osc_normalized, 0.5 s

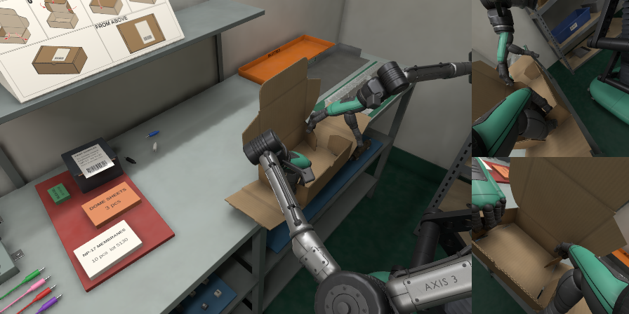R 427 -145 878, -3 13 -99, 100 7 -2, 96, tips 15 -26 115, 21 119 116, 4 119 117, -10 116 115, -28 115 94. L 443 64 848, -3 0 -100, 22 98 -1, 0, tips 16 -41 124, 20 -54 125, 2 -50 125, -12 -47 120, -28 -49 110. Base. Camera 242 602 1470, 43 -61 -67, -83 -55 -3

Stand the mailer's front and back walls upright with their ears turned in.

[-0.003, 0.003, -0.078, 0.016, -0.277, 0.006, -1.00, 0.000, 0.000, 0.000, 0.000, 0.000, 0.000, 0.000, 0.000, 0.000, -0.005, 0.013, -0.006, 0.000, 0.000, 0.000, 0.000, 0.000, 0.000, 0.000, 0.000, 0.000, 1.00, 0.000, 0.000, 0.000, 0.000, 0.000, 0.000, 0.000, 0.000, 0.000, 0.000, 0.000, 0.000, 0.000, 0.000, 0.000, 0.000, 0.000, 0.000]
